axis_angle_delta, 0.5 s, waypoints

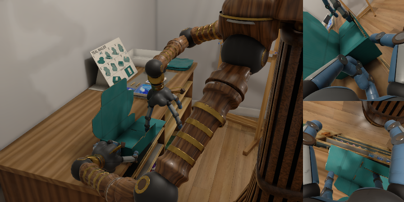R 442 -146 90, -11 -22 -97, 48 85 -24, 195, tips 0 -110 179, 110 0 179, -2 112 178, -110 0 179. L 553 116 43, -7 -95 -31, -100 7 0, 154, tips 0 68 176, -28 0 107, 4 -106 177, 15 0 138. Base. Camera 41 1087 803, 32 -84 -43, -94 -35 0

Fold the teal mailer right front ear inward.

right position: 2.0 -3.6 3.8; rotation: 0.18 -0.02 -0.98 4.6; thumb: 0.0 0.0 0.0; index: 0.0 0.0 0.0; middle: 0.4 -0.2 0.1; ring: 0.0 0.0 0.0
left position: 0.0 0.0 0.0; rotation: 0.06 -0.12 0.99 0.5; gripper: 14.0; thumb: 0.0 -1.1 -0.2; index: 0.2 0.0 0.7; middle: 0.0 1.6 0.4; ring: 0.7 0.0 -1.3
base: 0.0 0.0 0.0
